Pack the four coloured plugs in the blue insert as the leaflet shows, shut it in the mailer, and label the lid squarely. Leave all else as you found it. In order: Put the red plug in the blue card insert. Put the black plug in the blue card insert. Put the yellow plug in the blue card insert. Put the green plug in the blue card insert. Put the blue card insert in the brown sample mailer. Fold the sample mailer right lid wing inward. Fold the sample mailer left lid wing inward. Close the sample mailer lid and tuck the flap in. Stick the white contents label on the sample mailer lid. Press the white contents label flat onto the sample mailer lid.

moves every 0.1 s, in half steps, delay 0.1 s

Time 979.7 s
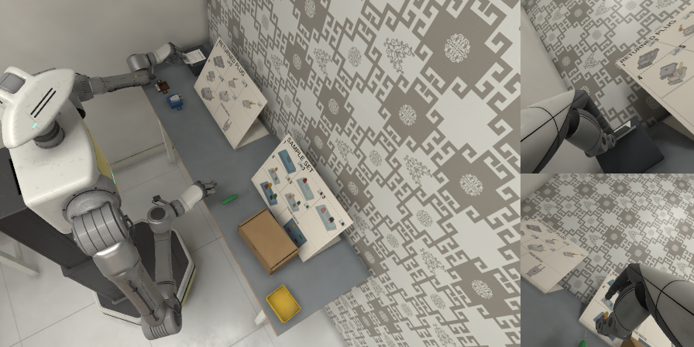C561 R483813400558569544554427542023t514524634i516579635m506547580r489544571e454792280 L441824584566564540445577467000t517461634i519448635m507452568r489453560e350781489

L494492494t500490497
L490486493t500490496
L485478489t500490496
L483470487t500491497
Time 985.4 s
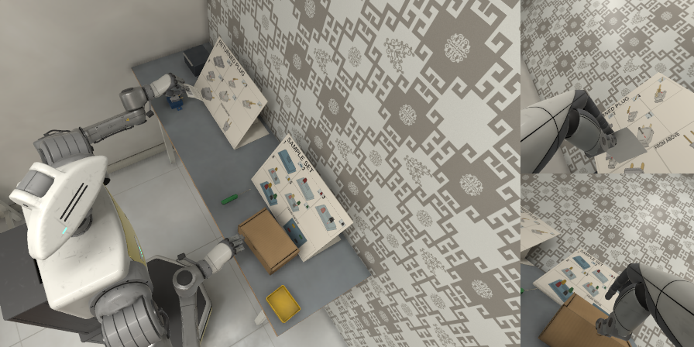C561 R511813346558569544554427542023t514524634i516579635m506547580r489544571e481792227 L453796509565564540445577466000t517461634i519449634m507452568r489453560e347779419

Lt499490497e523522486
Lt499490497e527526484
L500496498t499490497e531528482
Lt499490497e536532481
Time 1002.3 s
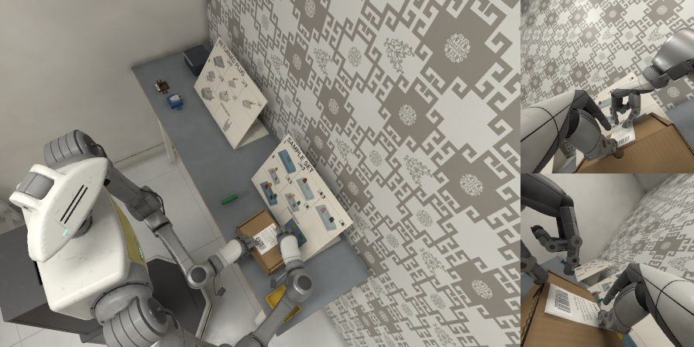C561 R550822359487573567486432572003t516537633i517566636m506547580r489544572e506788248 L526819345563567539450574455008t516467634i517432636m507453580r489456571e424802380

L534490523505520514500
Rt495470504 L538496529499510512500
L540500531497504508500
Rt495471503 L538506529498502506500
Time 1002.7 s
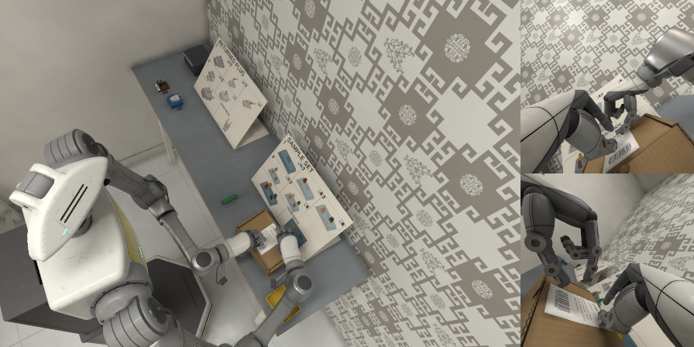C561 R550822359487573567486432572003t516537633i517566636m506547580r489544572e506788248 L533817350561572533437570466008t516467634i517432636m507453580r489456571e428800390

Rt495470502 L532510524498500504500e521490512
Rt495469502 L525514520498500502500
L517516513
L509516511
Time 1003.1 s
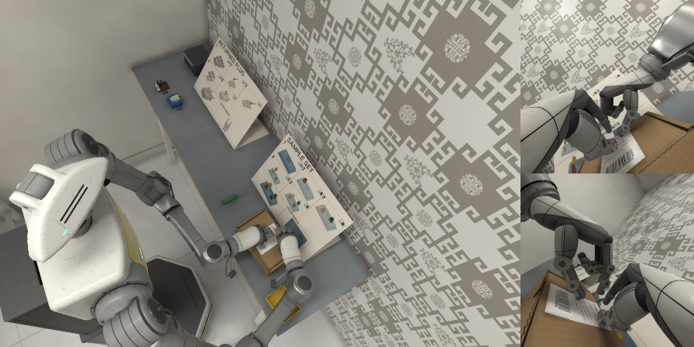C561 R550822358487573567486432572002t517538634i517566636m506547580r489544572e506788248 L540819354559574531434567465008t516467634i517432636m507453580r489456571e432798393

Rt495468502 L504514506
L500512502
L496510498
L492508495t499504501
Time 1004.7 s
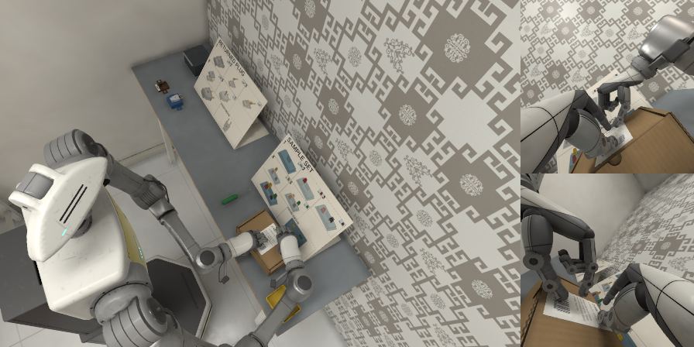C561 R550822359487573567486432572004t516537633i517566636m506547580r489544572e506788248 L534823350560574531435567465003t517462634i517432636m507453580r489456571e427800390

Lt497519502
Lt497520502
Rt494466501i499503499 L498502502t496522502i499498499
Rt494462500i499507499 L498494502t495527502i499495500
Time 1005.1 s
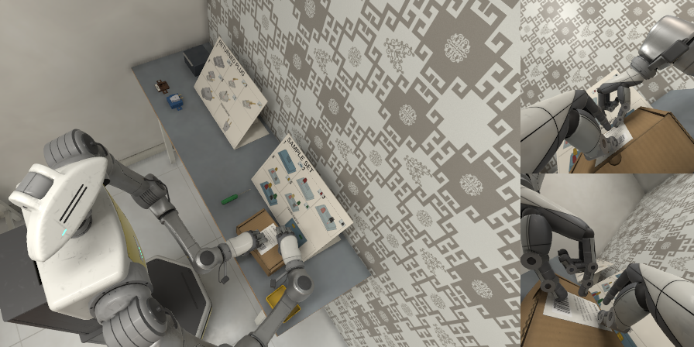C561 R550822359487573567486432572004t516537633i517566636m506547580r489544572e506788248 L534822350560574531435567465004t516463633i517432636m507453580r489456571e428800390

R498510502t493459500i499510500 L498482502t495530501i500491500
R500498500t493456499i500512500 L496466504t495532499i500489500
R500484496t493454498i500512500 L490452503t495531497i500489500
R499466490498502500500t493455497i500511500 L478440502t497523496i500489500
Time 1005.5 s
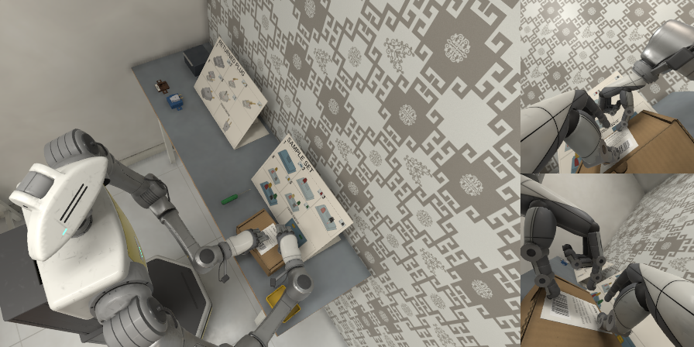C561 R550821359487573567486432572016t515530633i516576635m507547580r489544572e506788248 L533818350559574531434567465032t512487635i517424636m507453580r489456571e428800390

R495454482498504500500i500509500 L460436501500500500500t501497500i500491500e485502515
R492444467500508498500t497477496 L440440500500502500500t502485502
R489438453500514498500t500495498 L422444500t503483502
R485438437500518500500t503519503 L410448499500502500500t502490501
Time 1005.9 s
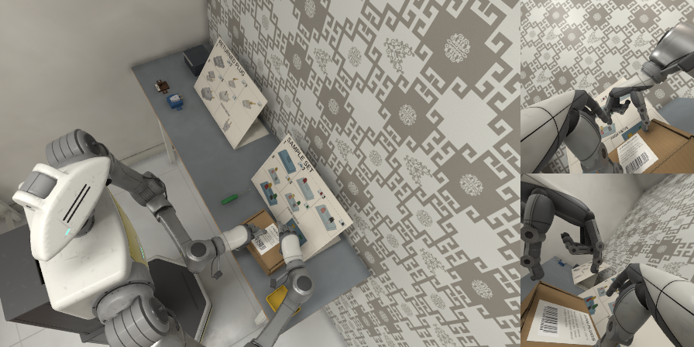C561 R550812355489574566489433574063t509488631i516588635m506547580r489544572e507785240 L526806350559575530433566466049t511497633i516412635m507453580r489456571e424801393

R481444424500520500500t504523503 L410454499e457506513
R482448418500522500500t503520502 L422460500502502500500
R484452419500522500500 L438468501
R487458429502520500500 L456478501
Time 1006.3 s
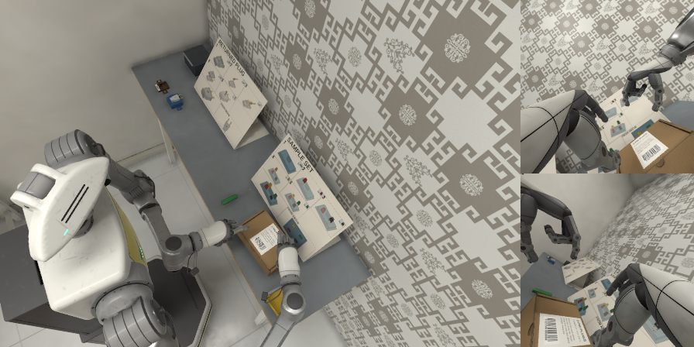C561 R547800340499575566499434575042t512509634i517588635m506547580r489544572e500779221 L509796350560575529433566467039t512487634i516411635m507453580r489456571e415802396

R490468443502516500500e456484449 L472486502
R493476461500512500500e468488466
R494486477e482492479
R495494492500502500500
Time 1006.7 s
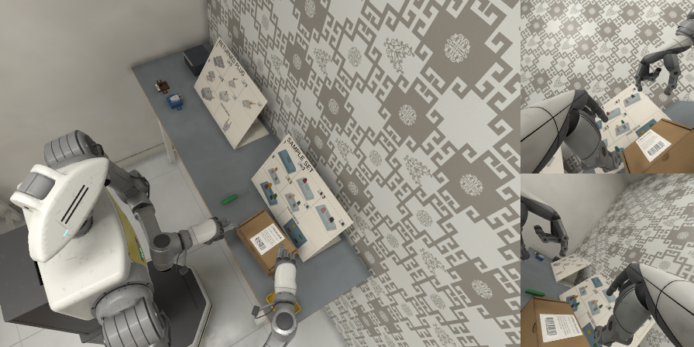C561 R546793328508575566508434574039t512513634i517588635m506547580r489544572e492774208 L503792350559575529433566467039t512487634i516411635m507453580r489456571e411803396

R496498498 L498500500
hold
hold
hold
hold
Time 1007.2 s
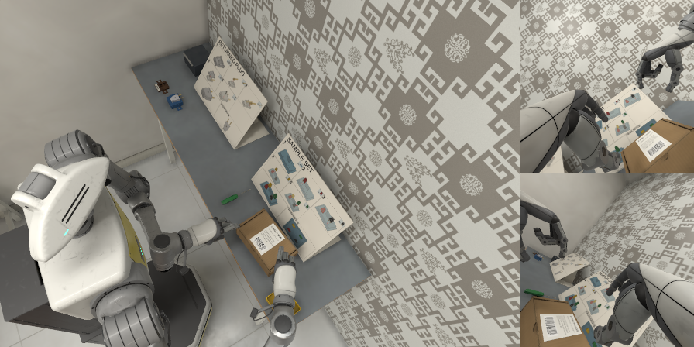C561 R546792326508575566509434574039t512513634i517588635m506547580r489544572e491773207 L503793350559575530433566467039t512487634i516411635m507453580r489456571e411803395

L494498500
hold
hold
hold
hold
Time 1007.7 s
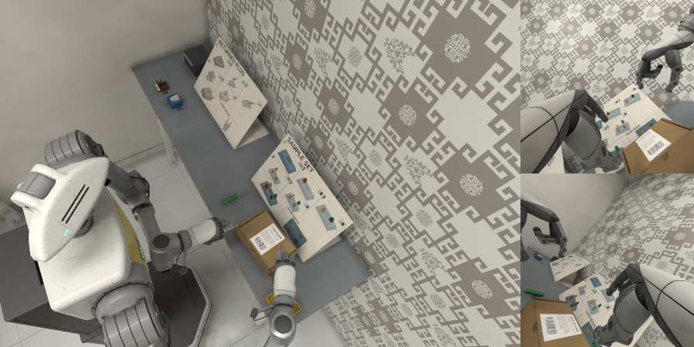C561 R546792326508575566509434574039t512513634i517588635m506547580r489544572e491773207 L502793350559575530433566467039t512487634i516411635m507453580r489456571e411803395

hold
hold
hold
hold
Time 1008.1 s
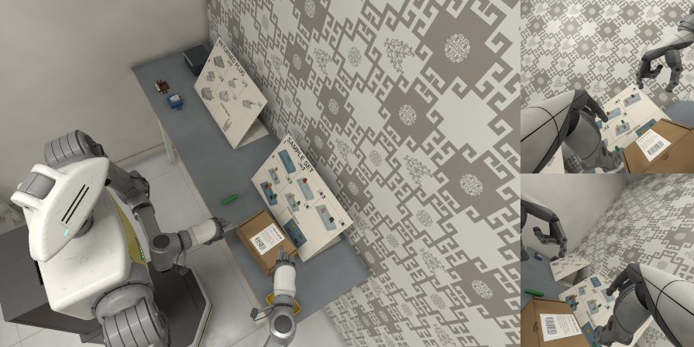C561 R546792326508575566509434574039t512513634i517588635m506547580r489544572e491773207 L502793350559575530433566467039t512487634i516411635m507453580r489456571e411803395

hold
hold
hold
hold
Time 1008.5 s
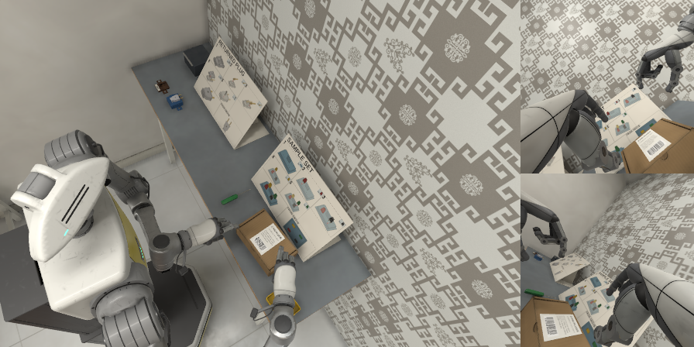C561 R546792326508575566509434574039t512513634i517588635m506547580r489544572e491773207 L502793350559575530433566467039t512487634i516411635m507453580r489456571e411803395

done
